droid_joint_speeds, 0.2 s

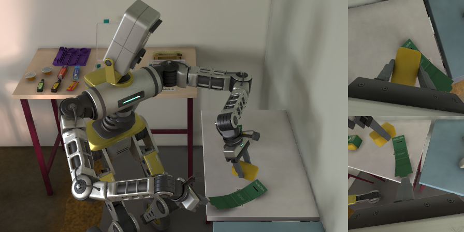R joints 60 20 -49 78 -98 74 -38, 544 8 856, 11 69 -71, 99 -16 0, 0. L joints 85 46 -83 103 -116 90 79, 521 222 864, 37 15 -92, 39 -92 0, 58. Torso joints 299. Base. Camera 1310 -656 1992, -65 46 -60, 59 80 -2

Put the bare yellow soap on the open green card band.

[0.00, 0.00, 0.00, -0.01, 0.00, 0.00, 0.00, 1.00, -0.01, -0.08, 0.02, -0.17, 0.07, -0.29, -0.74, 0.53, 0.001, 0.000, 0.000, 0.00]
